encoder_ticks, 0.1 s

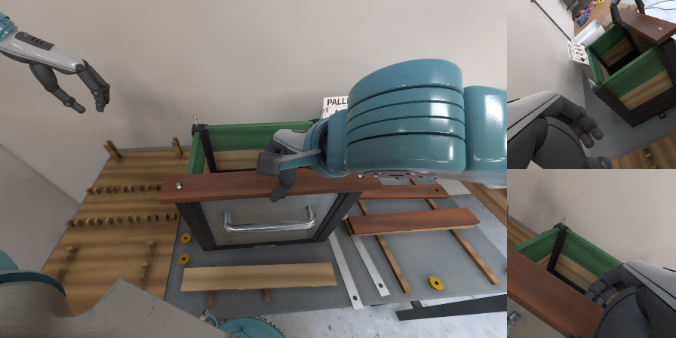R joints 102 16 -76 126 64 -85 89, 380 66 289, -11 21 -97, 91 42 -1, 47, tips 16 15 124, 24 77 125, 7 77 125. L joints 131 93 -93 90 117 -92 -46, 401 497 341, 0 0 -100, -64 77 0, 22, tips 15 -28 124, 24 -65 125, 6 -65 125. Torso joints 236. Base. Head 20 49. Camera 171 27 559, 62 23 -75, 35 -94 0
3213,2230,1181,3483,2778,1078,3062,47,16,15,124,24,77,125,7,77,125,3541,3110,986,3075,3381,998,1526,22,15,-28,124,24,-65,125,6,-65,125,236,0,0,2048,2278,2602

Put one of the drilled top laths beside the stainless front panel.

3197,2233,1165,3489,2755,1085,3066,32,17,32,122,23,68,124,6,68,123,3541,3110,986,3075,3381,998,1526,23,16,-27,124,24,-65,125,6,-65,125,236,0,0,2048,2277,2602
